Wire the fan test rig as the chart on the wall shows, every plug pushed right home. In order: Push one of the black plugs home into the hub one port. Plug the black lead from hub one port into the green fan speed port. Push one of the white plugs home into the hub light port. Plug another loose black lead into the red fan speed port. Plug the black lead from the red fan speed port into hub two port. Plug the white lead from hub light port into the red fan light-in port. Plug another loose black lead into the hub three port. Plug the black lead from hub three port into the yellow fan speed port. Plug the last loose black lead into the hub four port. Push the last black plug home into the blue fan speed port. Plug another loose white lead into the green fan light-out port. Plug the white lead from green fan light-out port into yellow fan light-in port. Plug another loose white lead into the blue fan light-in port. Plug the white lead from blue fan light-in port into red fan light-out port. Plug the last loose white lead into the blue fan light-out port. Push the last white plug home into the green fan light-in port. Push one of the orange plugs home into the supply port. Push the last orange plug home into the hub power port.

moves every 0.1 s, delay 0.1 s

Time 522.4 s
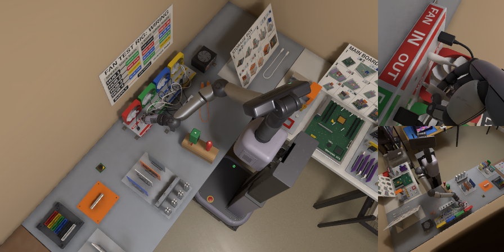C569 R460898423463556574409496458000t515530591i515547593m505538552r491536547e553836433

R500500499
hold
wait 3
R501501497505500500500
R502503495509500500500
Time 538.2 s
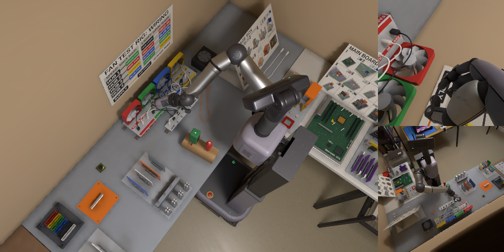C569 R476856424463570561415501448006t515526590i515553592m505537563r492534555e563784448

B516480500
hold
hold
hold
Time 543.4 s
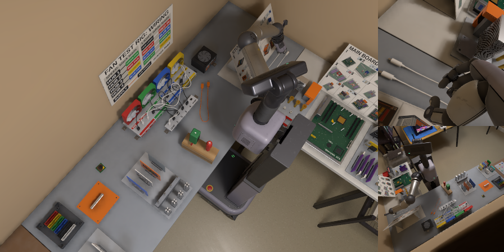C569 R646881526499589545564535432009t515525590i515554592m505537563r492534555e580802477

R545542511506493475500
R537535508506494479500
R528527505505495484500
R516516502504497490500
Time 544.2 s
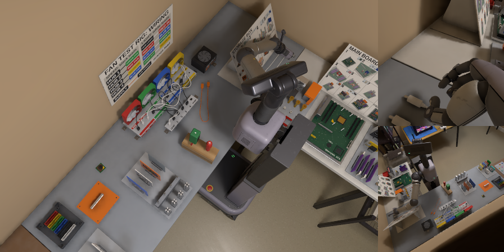C569 R668900531528580552580511441009t515525590i515554592m505537563r492534555e584832477

hold
R501506503
R503513508
R506521513
R508525515
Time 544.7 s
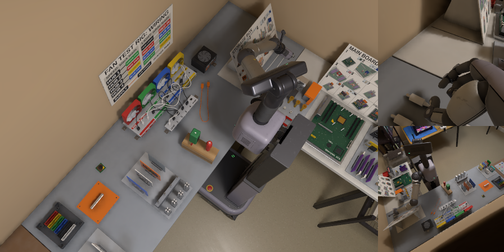C569 R668902533528580552580511441009t515525590i515554592m505537563r492534555e586834476

R507525514
R506522511
R504516507
R502511504
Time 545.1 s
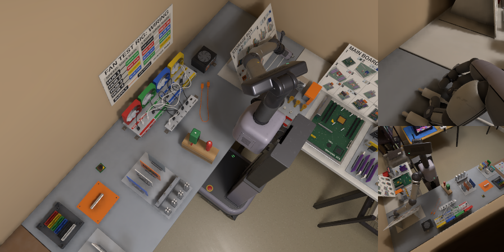C569 R671911538528581552580510440009t515525590i515554592m505537563r492534555e595842476

hold
R499502500
hold
Rt499504500i500496500
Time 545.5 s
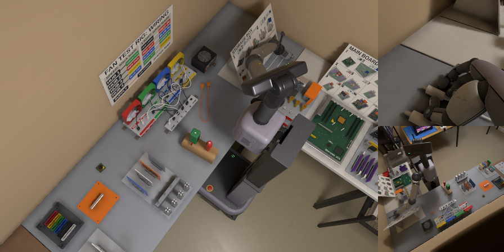C569 R672913538528580552580511441009t515524590i515554592m505537563r492534555e598844475

Rt499505500i500495500
Ri500495500
Ri501495500
Rt500497500i500498500
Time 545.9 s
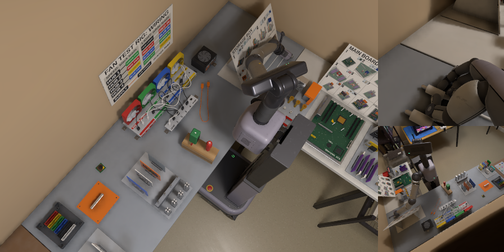C569 R671913538528581552580511441002t514529590i515550592m505537562r492534555e598844475

R500500499t502511494i503487492m500500499r500500499
Rt504524483i506477480m500500497r500500497
Rt506531473i508473471
Rm500500497
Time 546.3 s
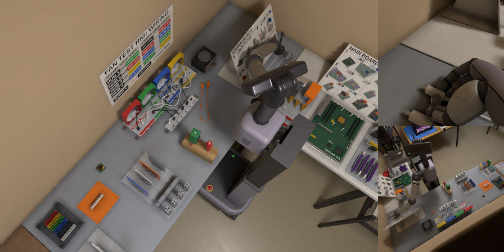C569 R671913538528581552580511441001t515528590i515548591m505537561r492534554e598844475

Rt505531472i508472471m500500497r500500498
Rr500500498
Rt505528475m500500497r500500498
Rr500500498
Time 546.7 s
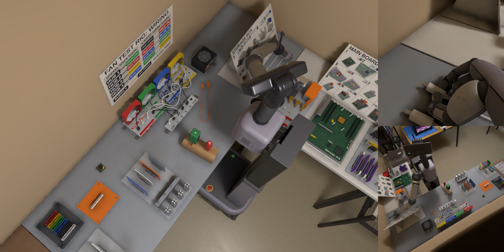C569 R671913538528581552580511441000t515531590i515550592m505537558r492534552e598844475

R500500499t505528474i509469469m500500498r500500498
Rm500500498r500501498
R500501499m500500498r500501498
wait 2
Ri509469468m500501499r500501499
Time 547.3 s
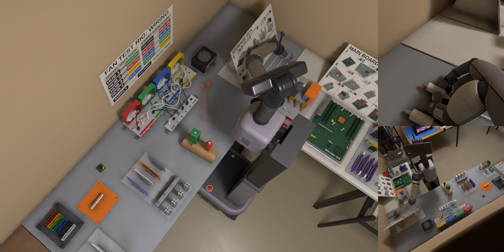C569 R671913539528580552580511441000t515532590i515550592m505537554r492535548e598844475

hold
hold
R498490497499504503500
R495478494498509506500
R488461489497516511500t505527476i509469470
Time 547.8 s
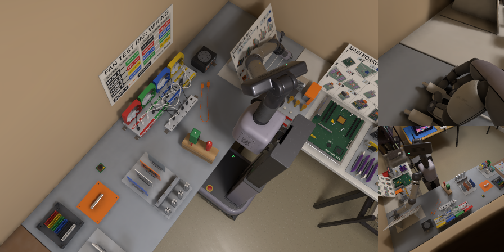C569 R671912538528581551578512439000t515532590i515550592m505538553r492536547e598844475

R480450481496520514500t504524480i508471474m500501499r500501499e480450514
R470447471495521515500t503520484i507473478m500501498r500501498e470444508
R461451461495519514500t502518487i506475482e462445501
R453460453495515512500t503521484i507473478
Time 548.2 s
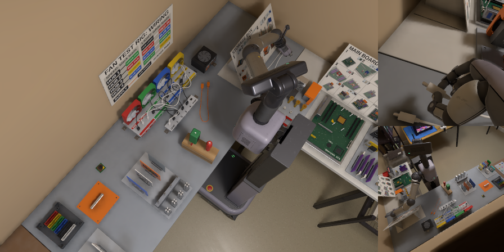C569 R664897532525587542561520423000t515532590i515550592m505539552r491537546e591829479

R449468448496512510500t504524480i507472475m500499501r500500501
R446473445496510508500t505528475i508472470
R446476444495509507500t506530472i509470467
R447475444494509507500
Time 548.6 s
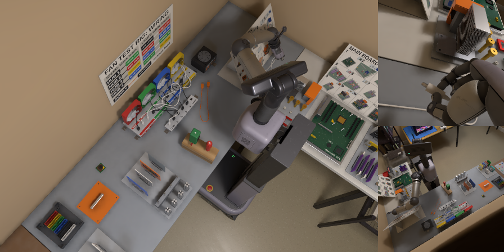C569 R646886516520591536547523415000t515531591i515549593m505538552r491537546e575814475

R450473443492509508500t505529472
R453469443489509510500t505528473i509469466
R457466442486510511500
R460462442483510513500
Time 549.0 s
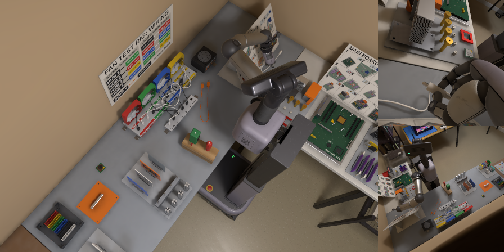C569 R628877498513596526536520409000t515533590i515551592m505538552r491537546e561802465

R463460443481511514500
R466461445481511515500
R469463449483511514500
R474468456485510513500
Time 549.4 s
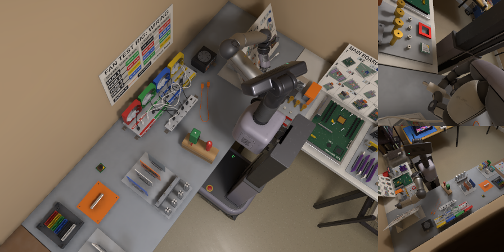C569 R615865479499600506522506403000t515533590i515551592m505538552r491537546e556790457

R480474464488508510500
R487484477492505507500
Rt505526476i509469468
Rt504523480i508470472m500501499r500500499
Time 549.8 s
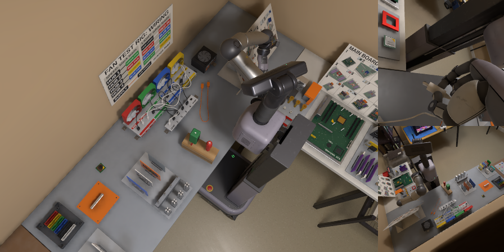C569 R608857468487599495513497401000t515533590i515551592m505538552r491537546e556782452

R499499498t503520485i507472477m500501498r500501498
Rt502516488i506475481
Rt502512492i505478486
Rt502513491m500500501r500500501
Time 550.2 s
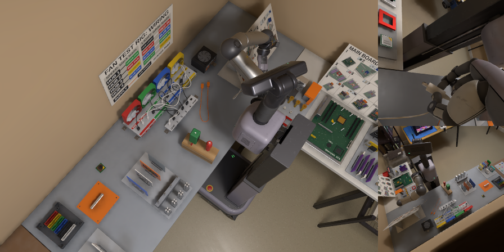C569 R607857468486599494513496401000t515531591i515549592m505539550r492537545e556782451

hold
Rt501517490i504482486m500499502
R500499498
hold
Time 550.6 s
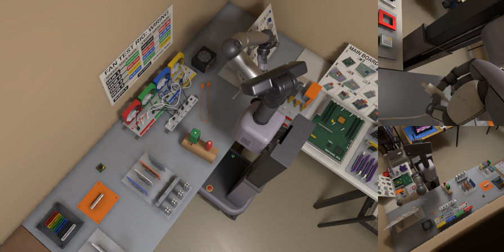C569 R607857468486599494513496401001t515529591i515547592m505538552r492537546e556782451

hold
hold
hold
hold
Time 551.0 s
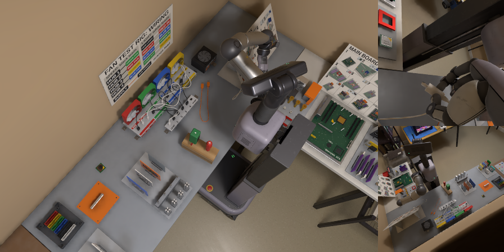C569 R607857468486599494513496401001t514529591i516547592m505538552r492537546e556782451

B498506500
B494519500
B490534500
B486545499
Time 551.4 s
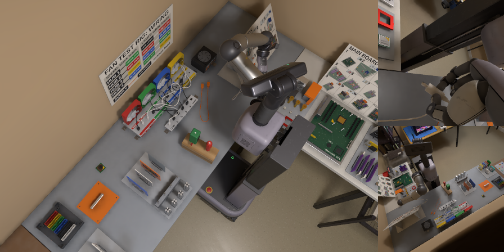C569 R606857464486599493513495401001t514529591i516547592m505538552r492537546e555782448

B484552499
B484554499
B485550500
B487542500
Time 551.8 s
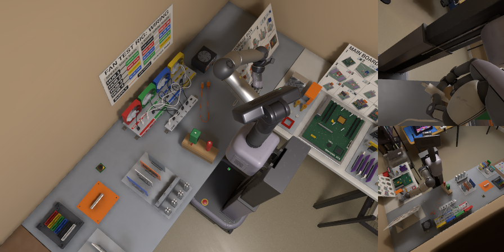C569 R598856440486599494512496401001t514529591i516547592m505538552r492537546e547782427

B491530500
B496515499
hold
hold
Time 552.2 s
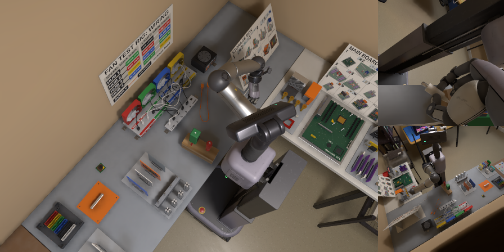C569 R594856429487599495512496401001t514529591i516547592m505538552r492537546e543782414

hold
R499499498
hold
hold
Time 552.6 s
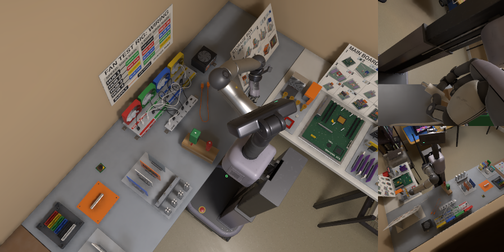C569 R594857431486599494512496401001t514529591i516547592m505538552r492537546e543782414

Rt503517490r500499501
hold
hold
hold
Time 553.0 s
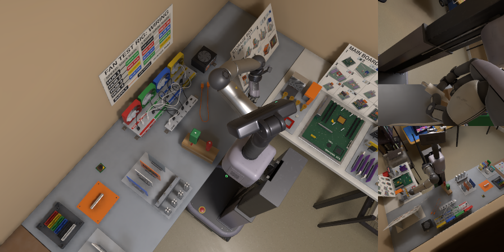C569 R594857431486599494512496401001t515529591i516547592m505538552r492536547e543782414

hold
hold
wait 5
Re502497500
Re507490501
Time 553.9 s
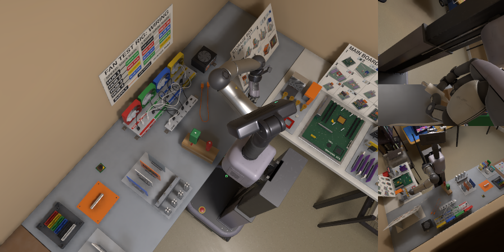C569 R594857430486599494512496401001t515529591i516547592m505538552r492536547e543782414

Re512483501
R497497498e513480499
R489492495500501502500e507481491
R477485491500502503500
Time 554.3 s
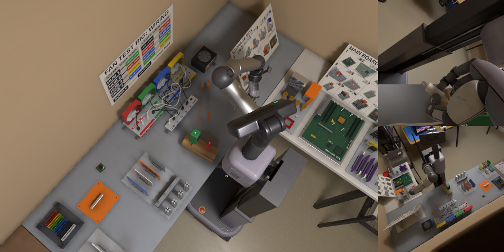C569 R594856430486599494512496401001t515529591i516547592m505538552r492536547e546778414

R463476486500502505500
R452469482501503506500e493477454
R444463480501504508500e506465447
R440460478501505509500t503521487i505479482e521456446
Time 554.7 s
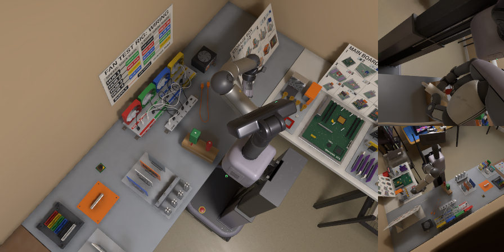C569 R581849427481598496510497401001t515529591i516547592m505538552r492536547e544771404

R438459478500505509500t504524484i506477479e535452448
R436461481500506510500t505527480i507475475e543456457
R432468491501509513500t505529477i508474472e541466473
R431479505503514517500t506531473i509473468e528481490
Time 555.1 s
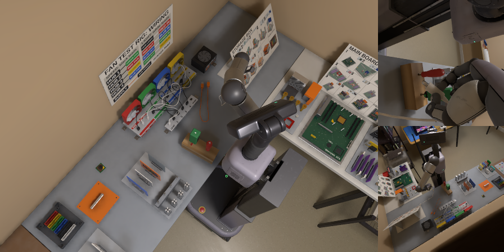C569 R560836421471596498504499400000t516529591i515547592m505538552r492536547e552757386

R434496523504519521500t505531473i509472467
R439511538506522523500
R445521548507524524500t504528475
R449528552509524524500
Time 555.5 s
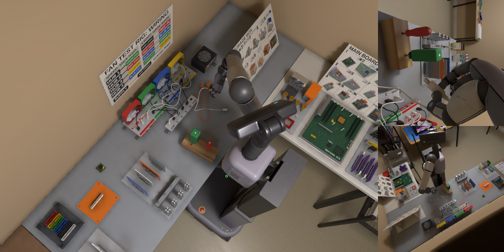C569 R538835430452587512483504402000t516533590i515550592m505538552r492536547e558753386

R451531553510524522500
R452535552511523520500
R452539549510521518500
R453545546508519516500
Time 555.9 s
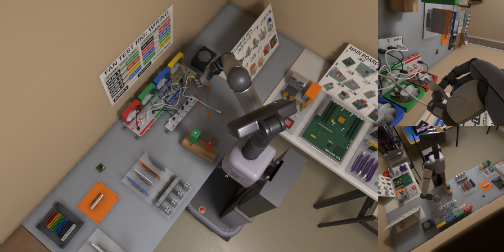C569 R521844449438570535457507410000t516533590i515550592m505538552r492536547e557757401

R455551542506515514500
R457556538503513512500
R460561534501510510500
R466564528500509508500
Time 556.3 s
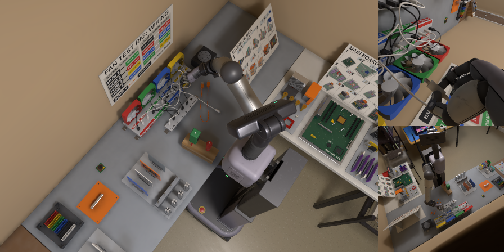C569 R506861463435558550442505419000t516533590i515550592m505538552r492536547e553771416

R475561521500506506500
R484554514501505504500
R493543507
R498531503
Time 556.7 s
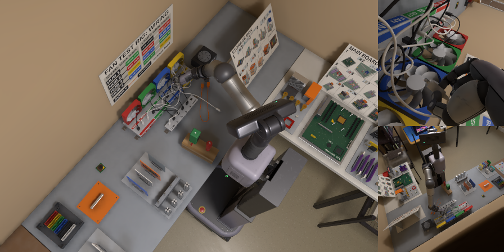C569 R498878471435554553437501422000t516533590i515550592m505538552r492536547e550790426

R500517500t504526476i509469467
R500508499t503524481i508471472r500501499
R501502499500500500500t502520485i507472476m500501498r500501498
Rt501517488i506475480
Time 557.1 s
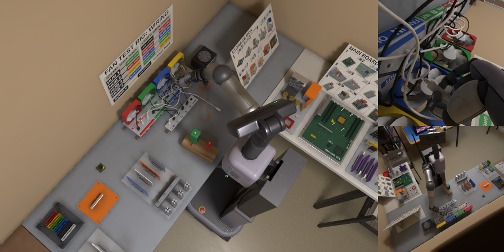C569 R497886472435553555436501423000t516533590i515550592m505538552r492537547e549797428

Rt501513492i505478484
Rt501512493i505479486m500500501
hold
R500499499t501516491i504482486r500500501
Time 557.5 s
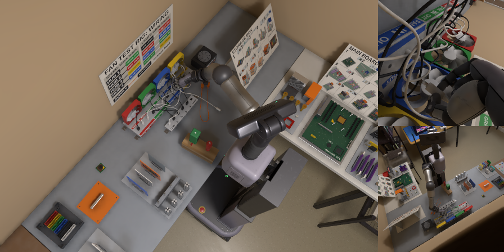C569 R498886472435553555436501423001t515529591i515547592m505539551r492537545e549798429

hold
hold
hold
hold
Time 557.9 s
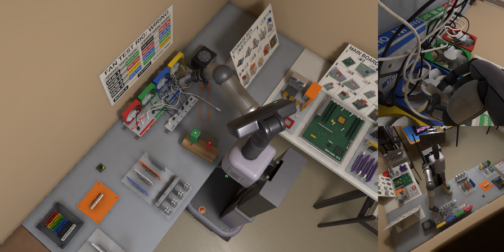C569 R498886472435553555436501423001t515529591i516547592m505539552r492537546e549798429

hold
R500501496
R500503492
R500508489
R500512489
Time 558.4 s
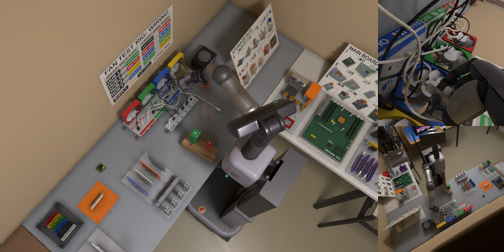C569 R498887470435553555436501423001t515529591i516547592m505539552r492537546e549798428

R500517492
R500519495
R500519497
R500517498
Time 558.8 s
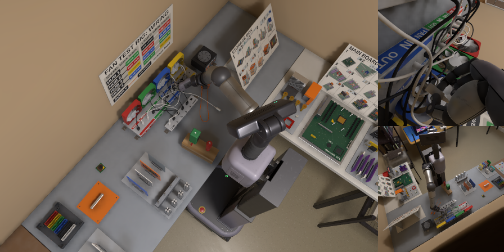C569 R497893468435553555436500423001t515529591i516547592m505539552r492537546e548801429

R500513499
R500509499
R500505499
Rt502518489i504483488m500499501
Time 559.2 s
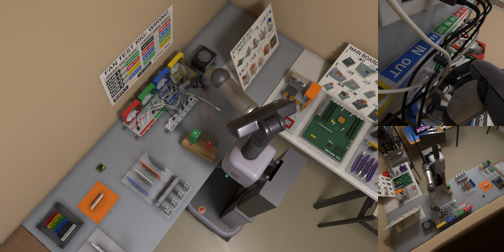C569 R497897468435553555436501423001t515529591i516547592m505539552r492537546e548806429

hold
hold
hold
hold
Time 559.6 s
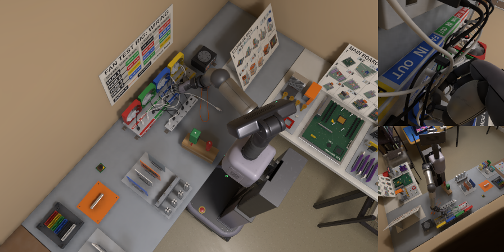C569 R497898468435553555436501423001t515529591i515547592m505538553r492537546e548807429

hold
hold
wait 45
R502501498503500504500
R504503498506500507500
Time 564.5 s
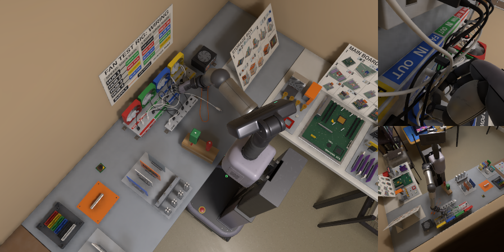C569 R497898468435553555436501423000t515529591i515547592m505538553r492537546e548807429

R504505498506500507500
R502504499
R499502502501500502500
R497500506
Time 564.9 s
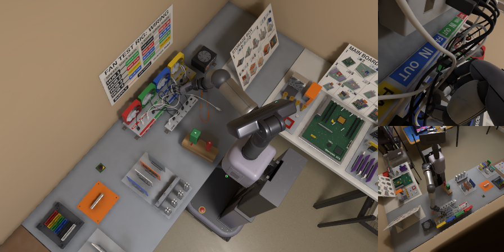C569 R498899468432546557436501423001t515529591i515547592m505538553r492537546e549810430

R497500508
R497500509
hold
R500499504
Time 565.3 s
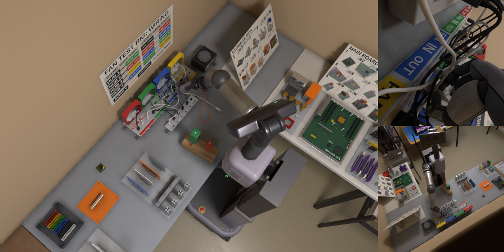C569 R497900470432545557436500423000t515529591i515547593m505538553r492537546e550812431

R501499501
hold
R500500499
R499501499
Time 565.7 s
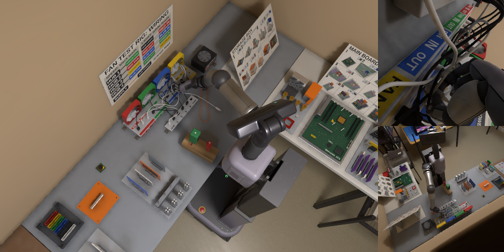C569 R497900472432545557436500423000t515529591i515547593m505538553r492537546e550812431

R498501499
R498501499
hold
R500501500t503519488i505481486
